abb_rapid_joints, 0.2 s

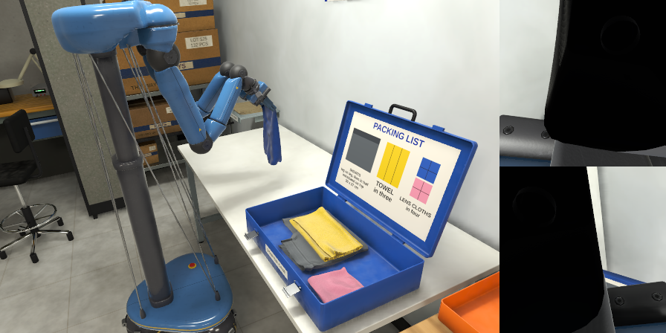R joints -18 10 134 -10 -103 -81, 528 -110 416, 66 3 -75, 75 3 66, 2. L joints -37 16 125 -25 -105 -65, 520 3 417, 66 3 -75, -75 -4 -66, 2. Torso joints 837. Base. Camera -82 -1482 850, 30 85 -43, 93 -36 -7
T_ROB_R: MoveAbsJ [-18.2,9.9,133.8,-10.4,-103.2,-80.6], vmax, fine, tool0;
T_ROB_R: g_MoveTo 2.3;
T_ROB_L: MoveAbsJ [-36.8,16.0,124.5,-25.5,-104.6,-65.1], vmax, fine, tool0;
T_ROB_L: g_MoveTo 2.2;
Set_torso [837.0];
Set_base [0.0,0.0,0.0];

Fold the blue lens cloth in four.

T_ROB_R: MoveAbsJ [-17.8,12.8,129.3,-6.5,-101.7,-83.8], vmax, fine, tool0;
T_ROB_R: g_MoveTo 2.8;
T_ROB_L: MoveAbsJ [-36.1,16.8,123.0,-28.1,-105.8,-61.9], vmax, fine, tool0;
T_ROB_L: g_MoveTo 3.3;
Set_base [0.0,-0.2,0.0];
